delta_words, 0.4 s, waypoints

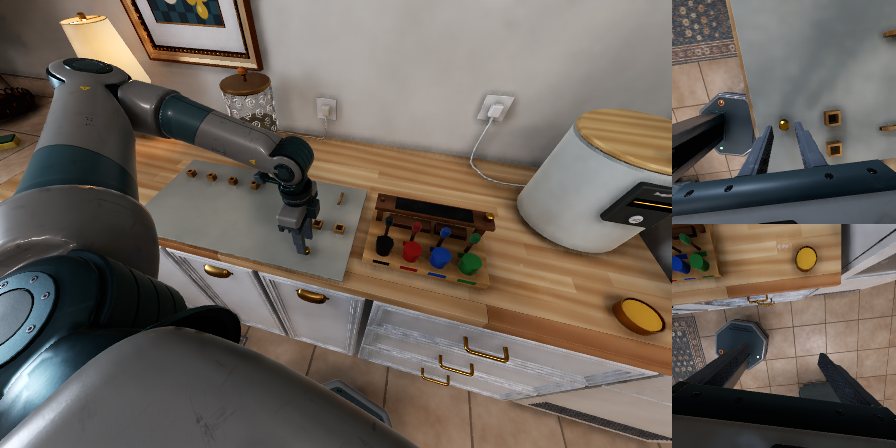R 525 276 -15, 0 100 0, 87 0 -50, 128. L -84 533 383, 0 100 0, 26 0 97, 40. Base. Head 30 50. Camera 1503, 0 77 64, 100 0 0

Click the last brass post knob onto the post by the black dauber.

R right 0 L down 31 away 1 cw 1 B500500500
